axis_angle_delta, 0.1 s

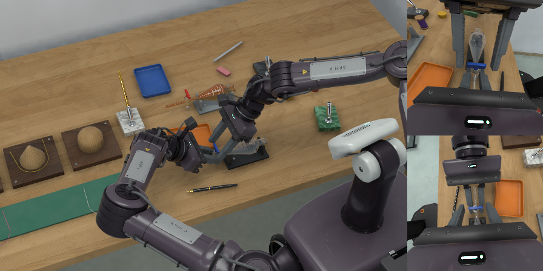R 560 22 83, 7 57 -82, 99 -13 0, 50. L 562 27 41, -11 -80 -59, -99 13 1, 17. Camera -436 628 1467, 57 -32 -75, -49 -87 0

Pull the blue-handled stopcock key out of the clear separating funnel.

right position: 0.1 0.2 -0.5; rotation: 0.22 -0.92 -0.32 0.1
left position: 0.0 0.0 0.0; rotation: 0.52 -0.82 -0.25 0.1; gripper: 0.0
